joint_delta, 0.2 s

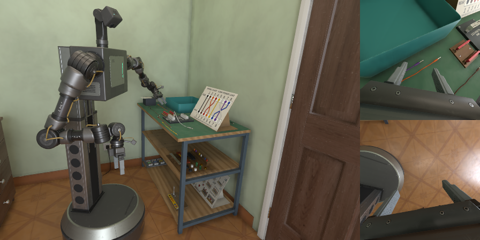R joints -29 9 -3 133 -34 -100 6, 225 -274 702, 11 -19 -98, 56 -80 22, 110. L joints 45 94 -119 61 34 42 -83, 290 782 839, 64 -22 -73, -26 -96 5, 64. Torso joints 731. Base. Camera 592 -1206 1265, -6 96 -28, 100 8 5

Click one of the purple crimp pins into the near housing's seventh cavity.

R501501500497499502503500 L506434350390717445638500 T501 B500500500
